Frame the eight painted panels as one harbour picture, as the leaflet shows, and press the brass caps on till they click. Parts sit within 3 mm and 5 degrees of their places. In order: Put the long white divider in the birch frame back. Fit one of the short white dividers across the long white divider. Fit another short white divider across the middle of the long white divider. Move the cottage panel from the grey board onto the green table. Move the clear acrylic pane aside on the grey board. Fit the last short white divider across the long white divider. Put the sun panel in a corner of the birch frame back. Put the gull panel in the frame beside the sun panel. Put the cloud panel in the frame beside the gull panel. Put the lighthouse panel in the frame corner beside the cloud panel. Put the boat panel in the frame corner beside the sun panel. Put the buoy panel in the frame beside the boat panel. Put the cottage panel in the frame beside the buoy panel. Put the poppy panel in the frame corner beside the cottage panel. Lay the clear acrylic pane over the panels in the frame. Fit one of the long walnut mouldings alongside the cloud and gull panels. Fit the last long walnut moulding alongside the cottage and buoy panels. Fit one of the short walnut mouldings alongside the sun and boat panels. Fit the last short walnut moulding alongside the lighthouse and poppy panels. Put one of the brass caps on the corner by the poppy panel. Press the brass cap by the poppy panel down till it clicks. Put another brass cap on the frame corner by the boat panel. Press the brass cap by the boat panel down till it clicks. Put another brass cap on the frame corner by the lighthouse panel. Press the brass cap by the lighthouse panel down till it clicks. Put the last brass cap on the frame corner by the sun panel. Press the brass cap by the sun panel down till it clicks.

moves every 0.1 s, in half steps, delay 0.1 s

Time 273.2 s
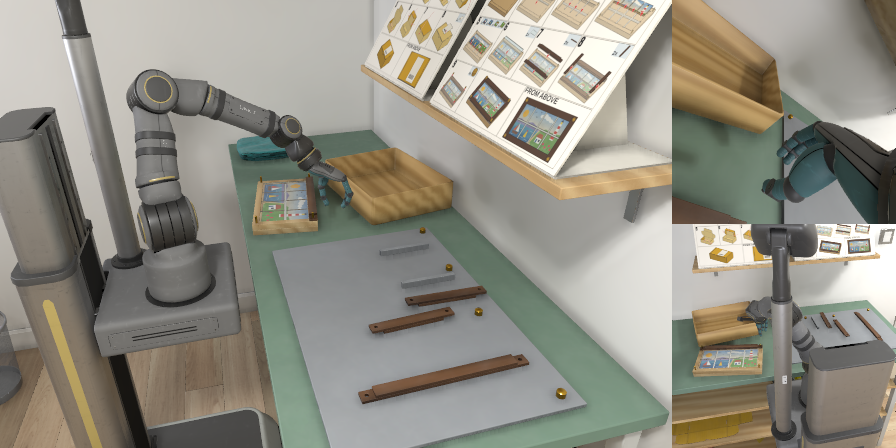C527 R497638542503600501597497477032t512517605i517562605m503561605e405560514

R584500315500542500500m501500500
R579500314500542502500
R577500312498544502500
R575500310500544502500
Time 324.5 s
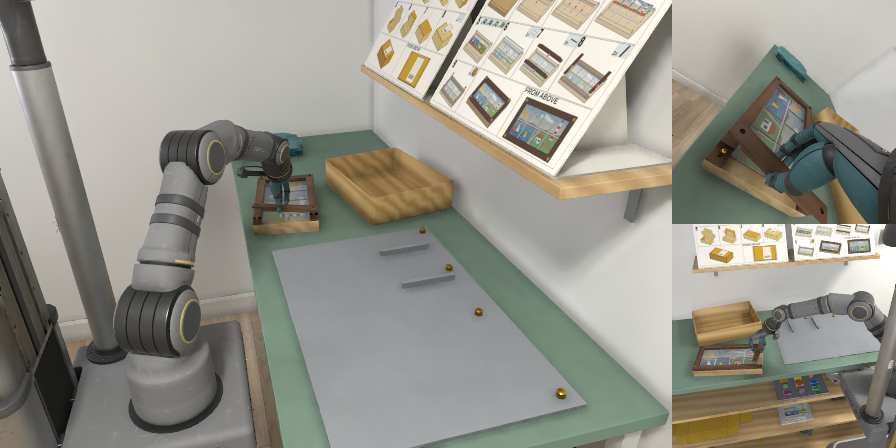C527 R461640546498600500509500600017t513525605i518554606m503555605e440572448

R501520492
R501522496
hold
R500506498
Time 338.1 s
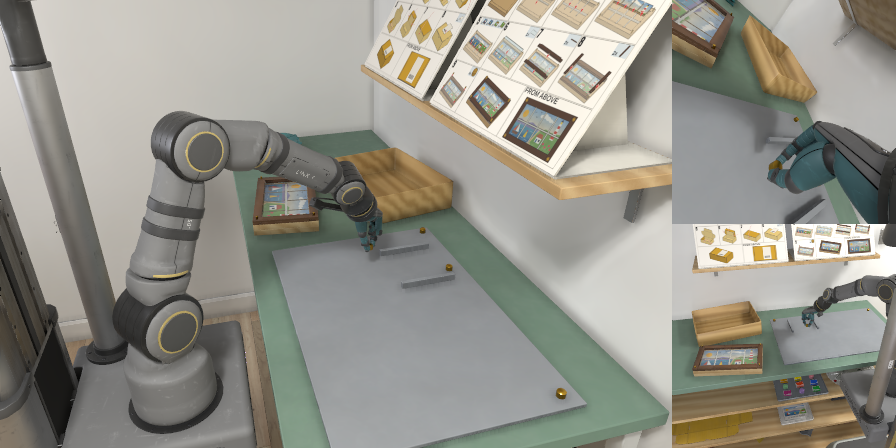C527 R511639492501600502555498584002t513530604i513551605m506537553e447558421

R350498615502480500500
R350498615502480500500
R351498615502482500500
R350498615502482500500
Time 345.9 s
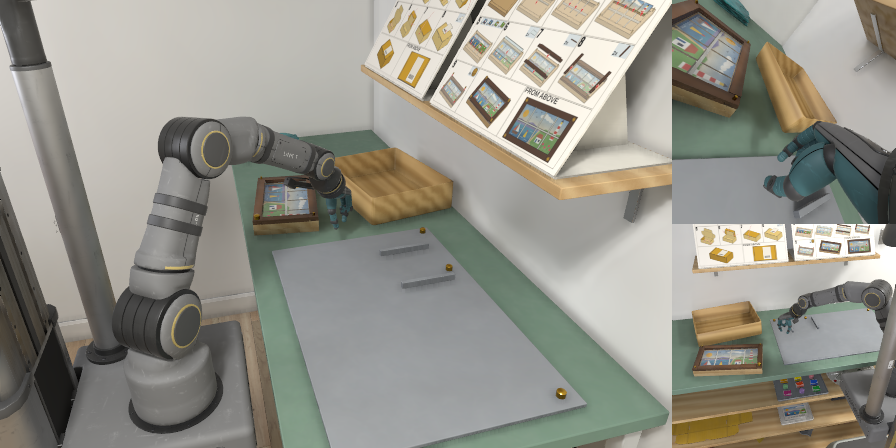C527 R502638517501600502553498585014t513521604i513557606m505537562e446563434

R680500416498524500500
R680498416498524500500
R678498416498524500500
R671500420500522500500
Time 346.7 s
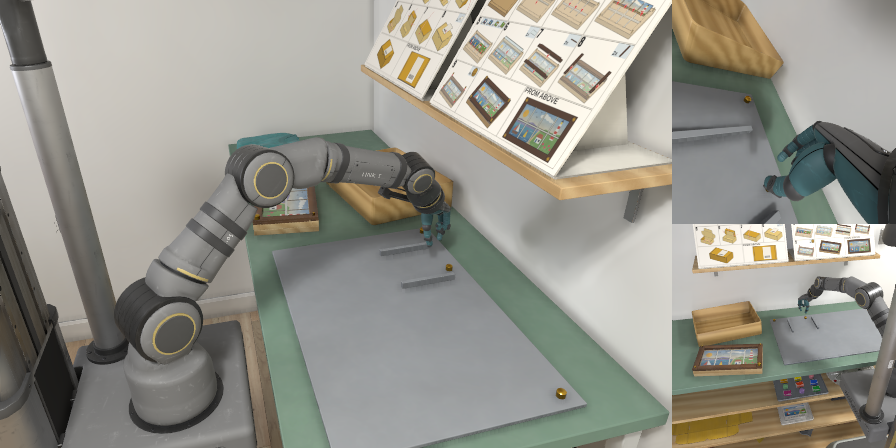C527 R552639493500600500571500571014t513521604i513557606m505537562e469576434

R522554488
R509538494
hold
hold
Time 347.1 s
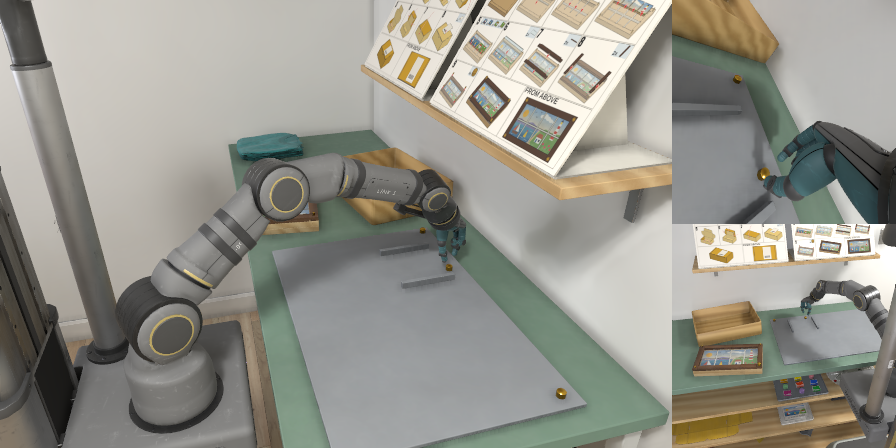C527 R558647490500600500572500569014t513521604i513558606m505537562e474581434

hold
hold
hold
R498508498500502500500
R498518498
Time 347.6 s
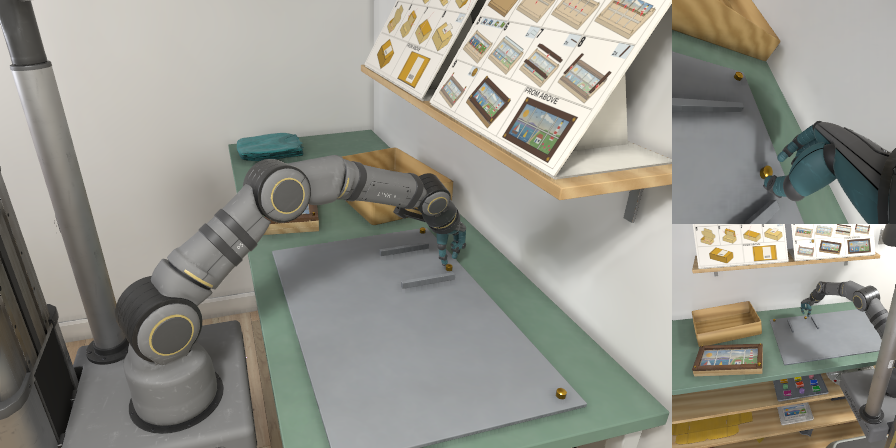C527 R558648490500600500572500569014t513521604i513557606m505537562e474582434

R498528498
R500530498
R500522498
hold
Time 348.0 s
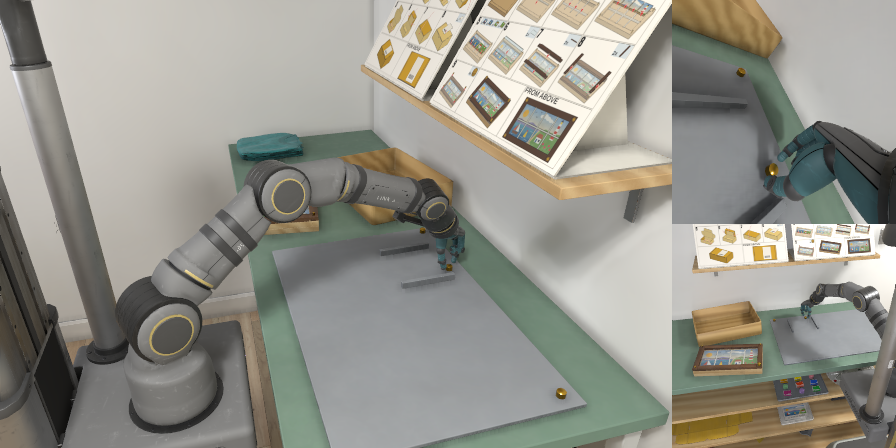C527 R558652490500600500573500568014t513521604i513558606m505537562e475582435

R500506498
Rt500503500i500496500
Rt500505500i500494500
Ri500494500
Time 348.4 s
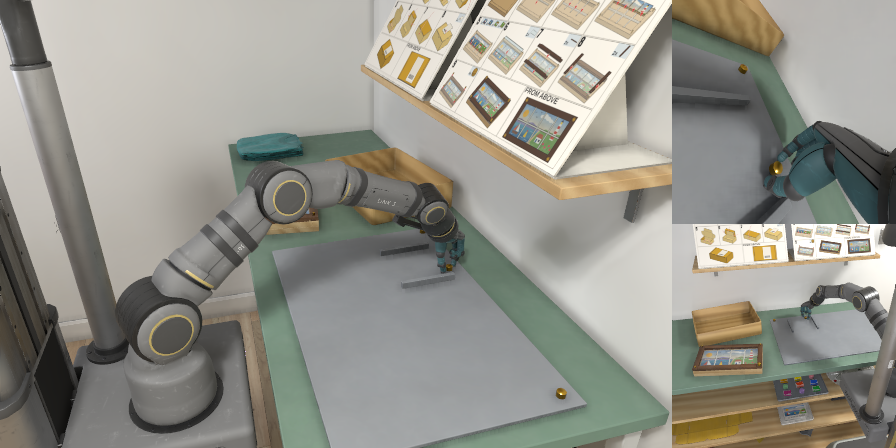C527 R558653490500600500573500568013t513521604i513557606m505537562e475583435

Rt500504500i501493499
Rt500504500i501493499
Rt500504500i501494500
Rt500503499i500496499
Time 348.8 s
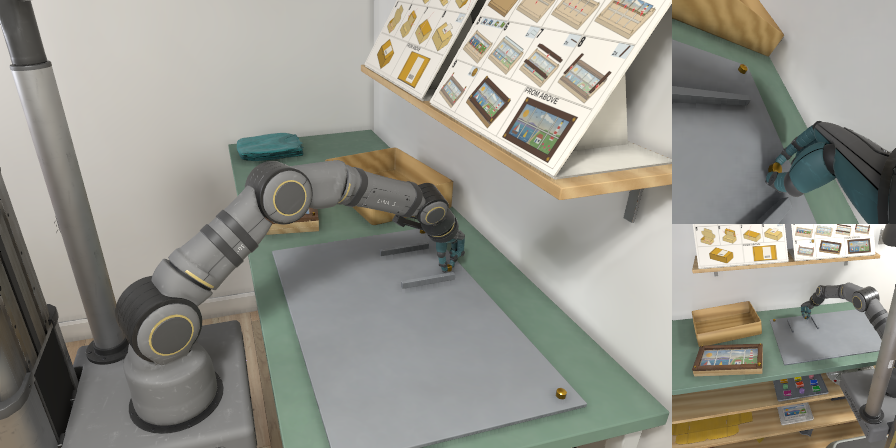C527 R558653490500600500573500568006t513526605i513551606m505537562e475583435

Rt500508497i501491496m500500498
Rt501513495i502487494m501500497
hold
Rt501509498i501492498m500500497
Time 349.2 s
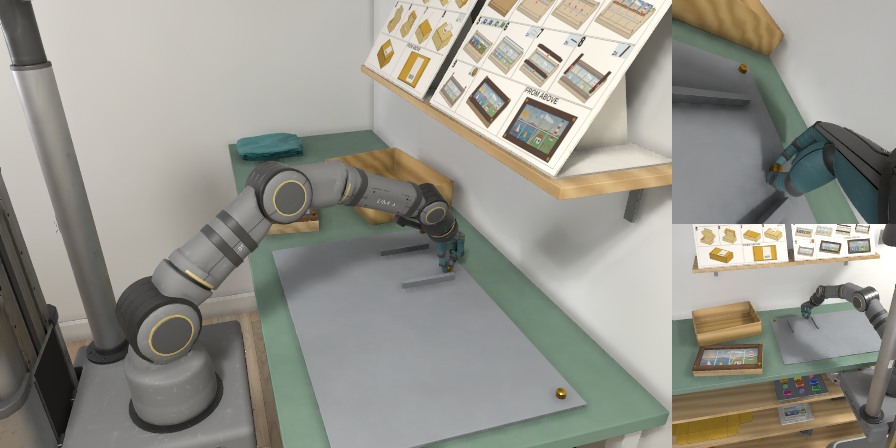C527 R558653490500600500573500568003t513527604i513549605m505537561e475583435

Rt501505499i501496499
Rm500500497
hold
Rm500500497
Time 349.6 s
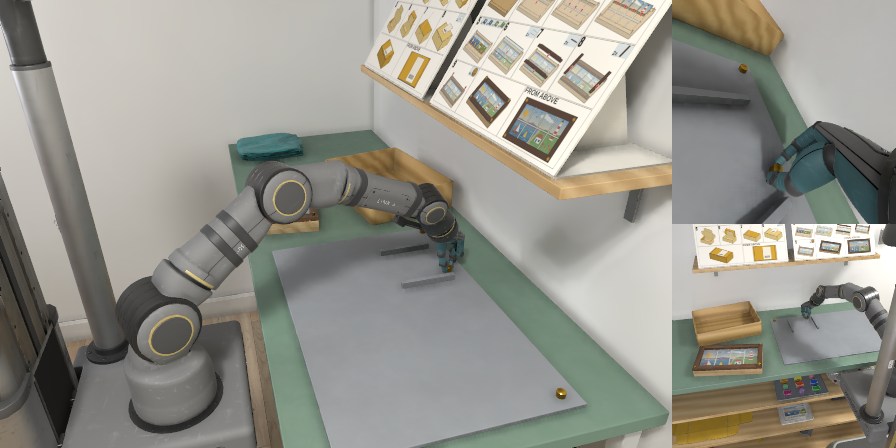C527 R558653490500600500573500568004t513527604i514549605m505537558e475583435

hold
hold
Rt500503499i500498499
Rt500499500i500499500m500500501
Ri500501500
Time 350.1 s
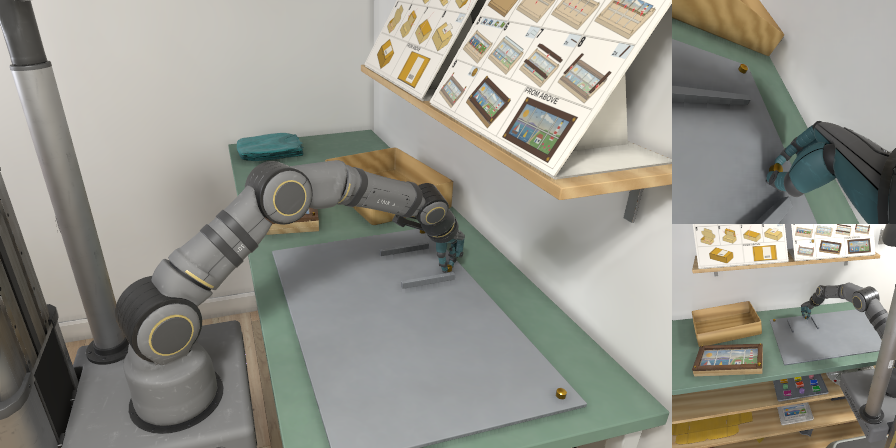C527 R558653490500600500573500568005t513526604i514549605m505537555e475583435

Rt500499500i500502500
Rt500498500i500503500
Rt500497500i500503500
Rt500496500i499504500
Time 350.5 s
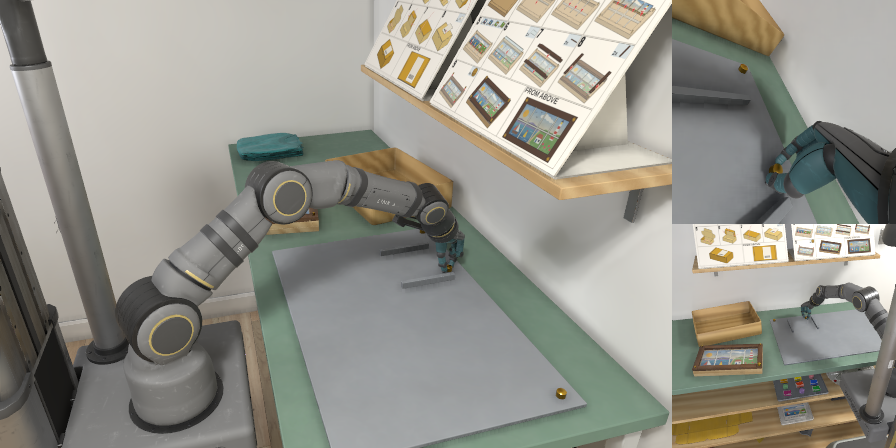C527 R558653490500600500573500568007t513524604i514551605m505537556e475583435

hold
Ri500503500
hold
R502494498t501499500
R500486498
R502472500t500499500i499503500m500499506
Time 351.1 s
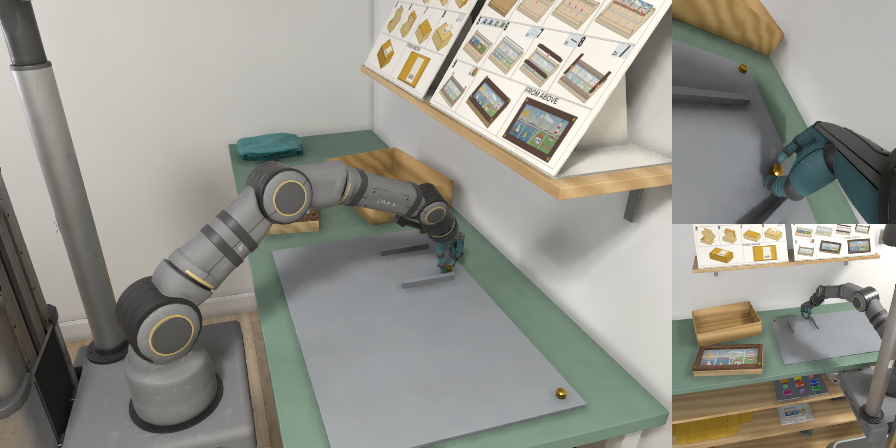C527 R558653490500600500573500568012t513521604i514555605m505537556e475583435

R500456500t500505499i500498499
R500450500t499502500i499500500m500500505
R500452498t500504500i500497500
R500464498t500507499i501493499m500500498
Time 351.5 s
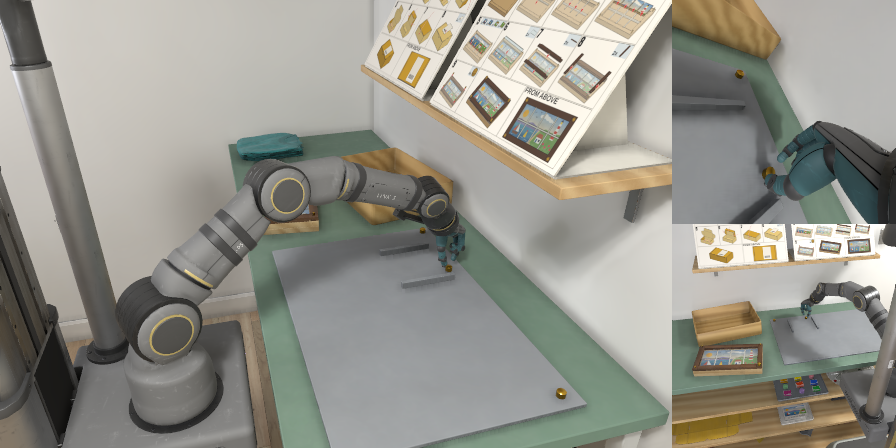C527 R558649490500600500573500568010t513523604i513555604m505536561e474581434

Rt501512497i502488497
Rt499497501i499503501m500500501
Rm500500502
hold
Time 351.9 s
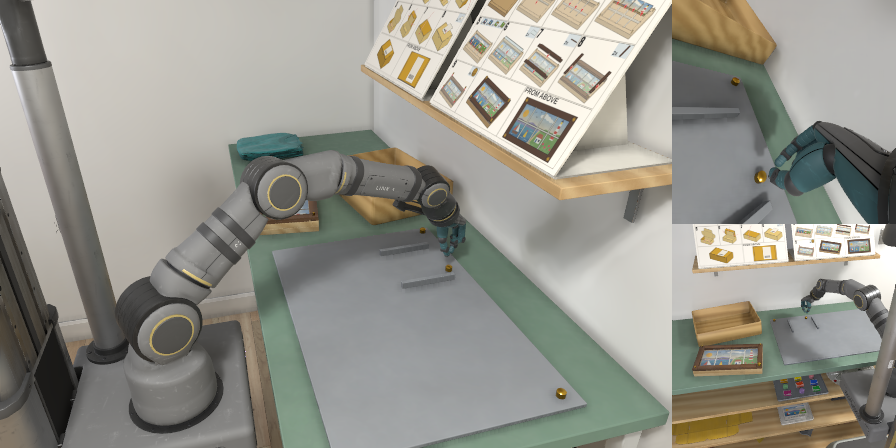C527 R558644490500600500573500568000t514530603i514548604m505536560e473580434

hold
R501506496t500497500i500503500
R501514494
R501522492
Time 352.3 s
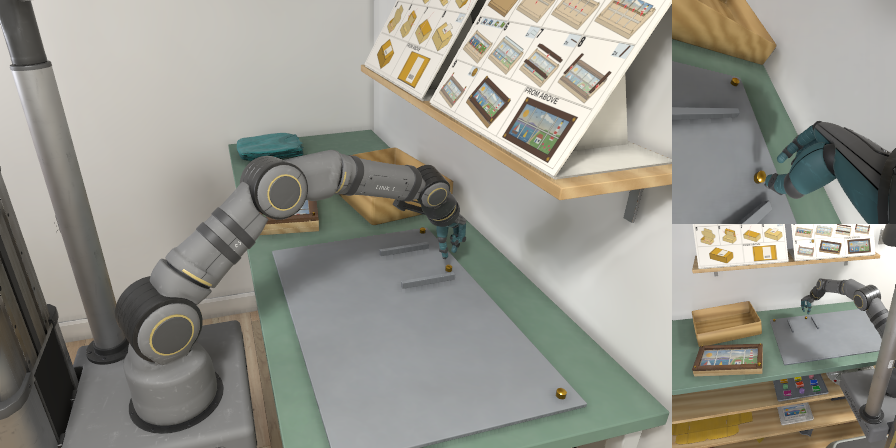C527 R558644490500600500573500568011t512523605i513556605m505537562e473580434

R499524494
R499520496
hold
hold
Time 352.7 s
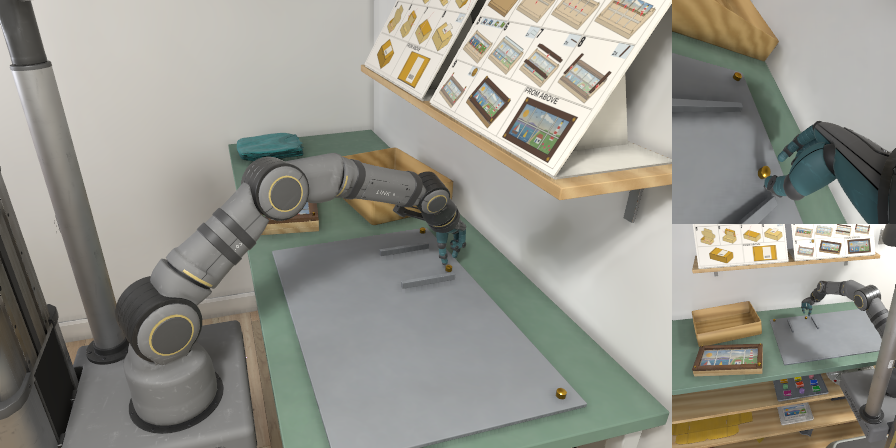C527 R558648490500600500573500568013t512521605i513558605m505537562e474581434

hold
hold
hold
R500508500500498500500
R498518500
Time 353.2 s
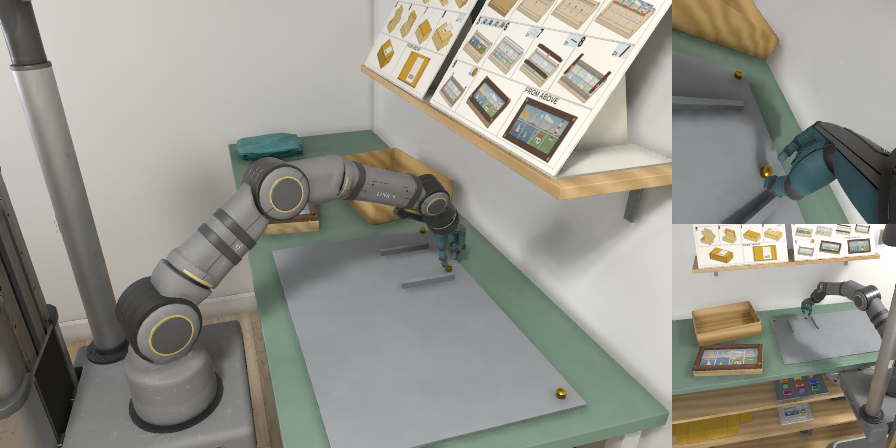C527 R558648490500600500573500568014t512521605i513558605m505537562e474581434

R498528500
R500530498
R500524498
hold
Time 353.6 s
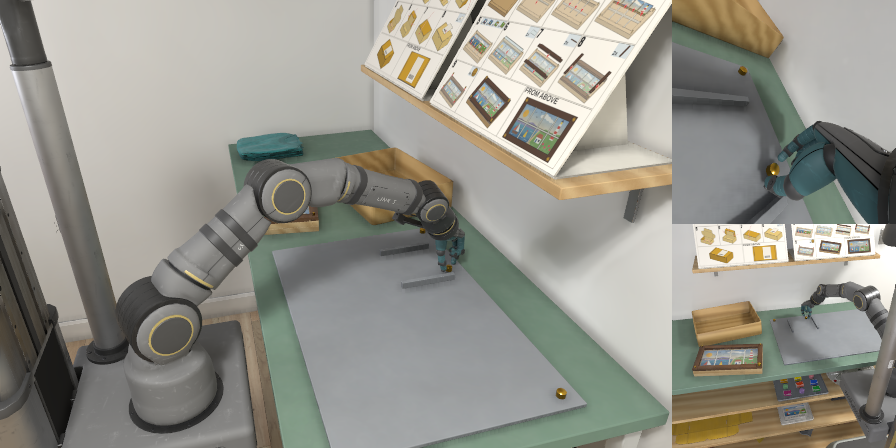C527 R557652490500600500572500569014t512521605i513558605m505537562e475582434

hold
Rt500504500i500497500
Rt500506500i500495500
Rt500506500
Rt500506500i500494500
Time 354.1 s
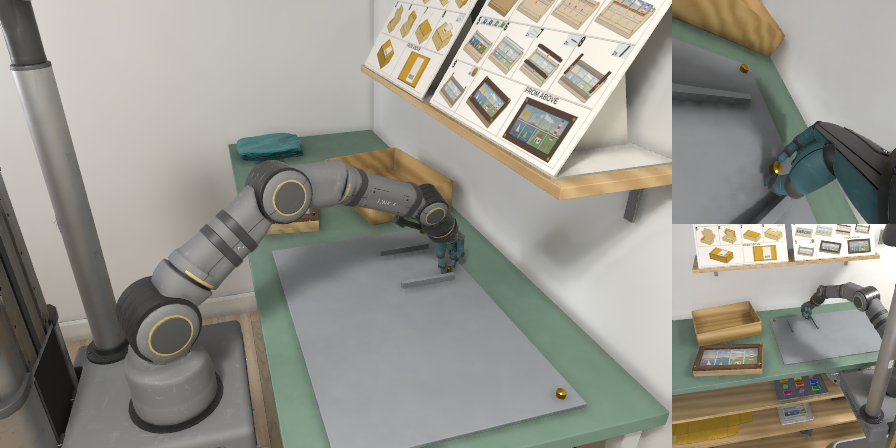C527 R557653490500600500572500569010t512524605i513556606m505537562e475582434

Rt500505500i500494500
Rt501505500i501494500
Rt501504499i501495499
Rt501509497i502490496m500500498
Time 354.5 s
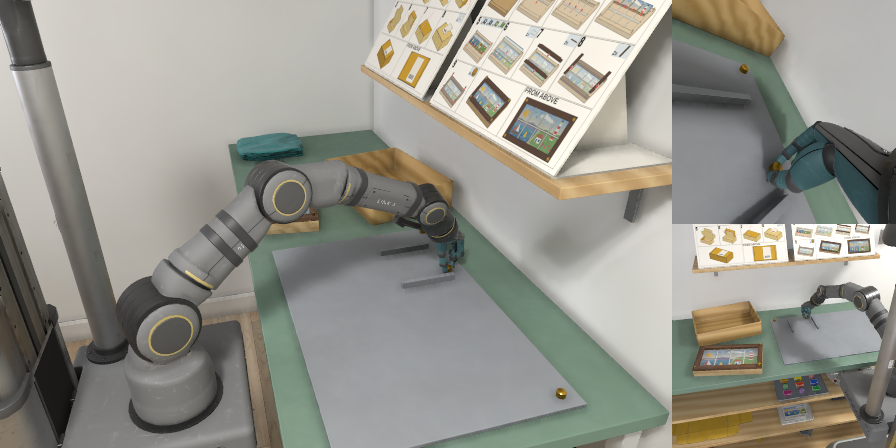C527 R557653490500600500572500569004t512528605i513553606m505537562e475582434

Rt501513495i502485494m500500497
Rt501514495
Rt501515495i502486495m500500497
hold
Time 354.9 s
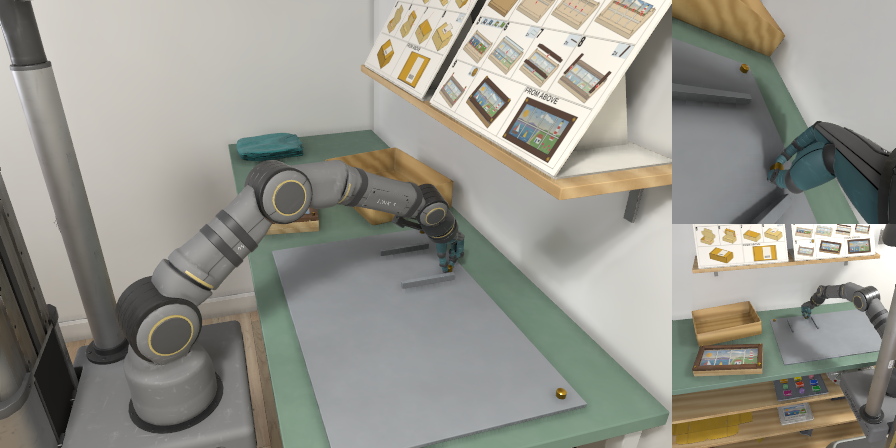C527 R557653490500600500572500569002t513529605i513550605m505537560e475582434

Rt501514495m500500497
hold
hold
R502488498m500500498
R502472500
